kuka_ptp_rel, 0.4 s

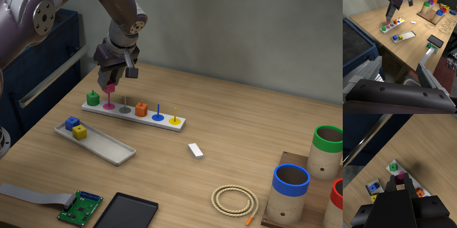R joints 14 68 -3 71 36 37 -88, 625 -244 94, 27 30 -92, 73 -68 -1, 24. L joints 5 6 58 109 104 52 9, 373 47 175, 32 -73 -60, -91 -42 2, 94. Torso joints 798. Camera -555 -598 782, 83 13 -54, 19 -98 6

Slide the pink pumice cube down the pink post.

R: PTP_REL {A1 -0.20, A2 0.60, A3 -0.31, A4 -0.98, A5 -0.64, A6 0.23, A7 1.47}
R: GRIP(19.4)
